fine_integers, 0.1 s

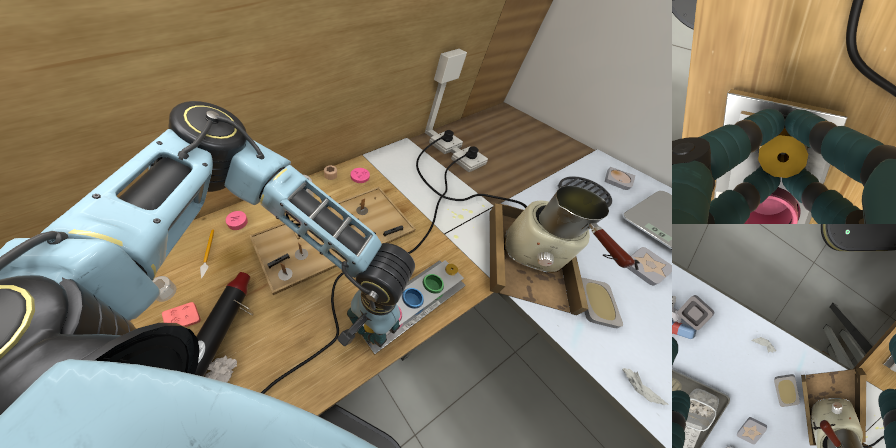R 271 -412 470, 0 0 -100, 0 100 0, 112, tips 19 -66 131, 19 66 131, -19 66 131, -19 -66 131. L 323 52 49, -1 0 -100, 32 95 0, 0, tips 19 8 131, 19 -8 132, -19 -10 131, -19 7 132. Base. Head 26 51. Camera 120 31 627, 56 27 -78, 44 -90 0
27090,-41187,46992,-19,-31397,-26,11170,1858,-6585,13116,1857,6570,13121,-1857,6570,13121,-1857,-6570,13121,32276,5155,4913,-5120,-30941,8,0,1872,828,13071,1857,-766,13191,-1857,-967,13109,-1857,670,13171,0,0,0,4502,8986

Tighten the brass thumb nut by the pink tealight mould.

27100,-41162,46999,-19,-31395,-19,11170,1858,-6583,13116,1857,6567,13123,-1857,6567,13123,-1857,-6567,13123,32315,5191,4890,-5146,-30931,10,0,1869,-407,12608,1857,834,12291,-1857,733,12309,-1857,-930,12271,8,2,0,4496,8984
